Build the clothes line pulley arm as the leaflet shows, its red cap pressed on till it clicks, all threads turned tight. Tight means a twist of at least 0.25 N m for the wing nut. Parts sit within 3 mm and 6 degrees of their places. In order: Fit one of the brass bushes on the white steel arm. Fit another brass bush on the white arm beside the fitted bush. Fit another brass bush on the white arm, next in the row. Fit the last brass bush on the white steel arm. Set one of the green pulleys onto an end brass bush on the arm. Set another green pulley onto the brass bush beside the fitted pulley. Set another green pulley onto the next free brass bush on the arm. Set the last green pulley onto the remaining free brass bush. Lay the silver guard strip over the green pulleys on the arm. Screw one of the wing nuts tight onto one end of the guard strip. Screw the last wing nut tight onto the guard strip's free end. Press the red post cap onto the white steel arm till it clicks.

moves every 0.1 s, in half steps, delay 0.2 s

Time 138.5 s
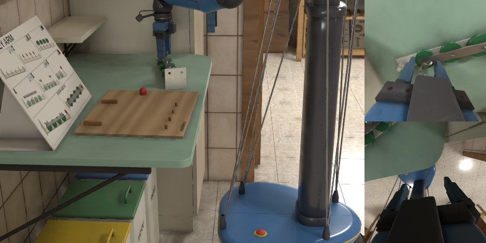C521 R527619793500600500514500599094e605578801 L482639775500600500489500401052e538574718

L500500500500384500500
L500500500500382500500
L500498500500382500500
L500498500500384500500
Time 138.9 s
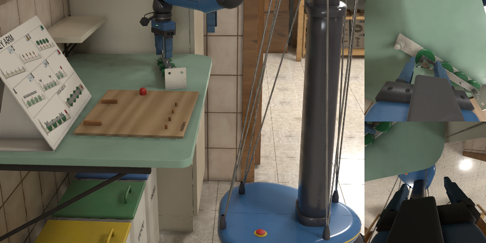C521 R527619793500600500514500599094e605578801 L481639775500600500579500438052e538574718

L500500500500384500500
L500500500500382500500
L500500500500382500500
L500500500500382500500
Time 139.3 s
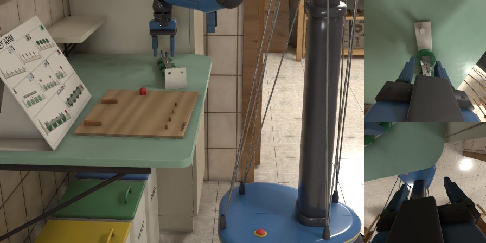C521 R527619793500600500514500599094e605578801 L481639775500600500599500512052e538574718

L500500500500384500500
L500500500500384500500
L502500498500382500500
L502498498500382500500
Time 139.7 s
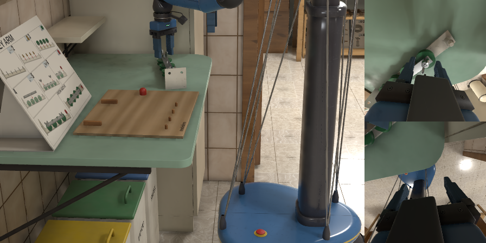C521 R527619793500600500514500599094e605578801 L481639775500600500552500585052e538573719

L500498500500384500500
L500500500502384500500
L500500500502382500500
L500500500500382500500
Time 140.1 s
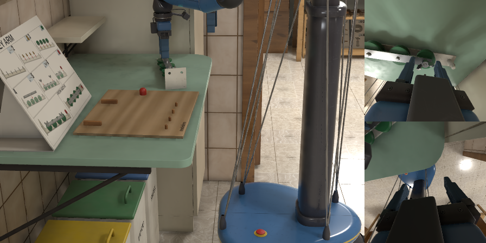C521 R527619793500600500514500599094e605578801 L481639775500600500466500594052e538573718

L500500500500384500500
L500500500500384500500
L500498500500384500500
L500498500500382500500
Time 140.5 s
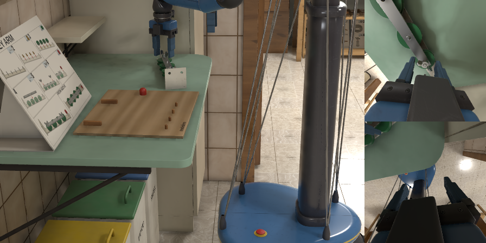C521 R527619793500600500514500599094e605578801 L482639775500600500402500521052e538573718

L500500500500390500460
L500500500500434500460
L500500500500478500460
hold
